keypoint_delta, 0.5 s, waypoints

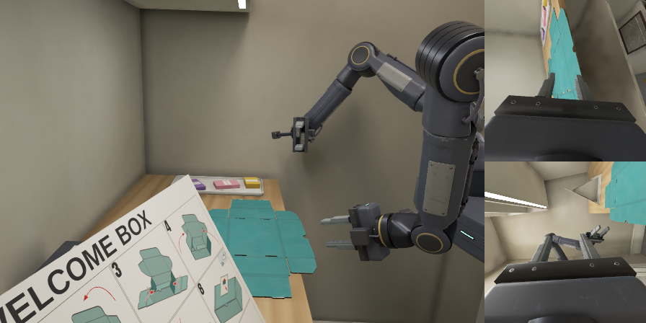R 175 200 1052, -22 -9 -97, 4 99 -10, 56. L 212 361 749, -67 37 65, 27 93 -26, 40. Base. Camera 1222, 1 26 97, 100 -4 0

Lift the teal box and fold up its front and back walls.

R500499499500501501500501501 L489581509478431527499423496 B500500500
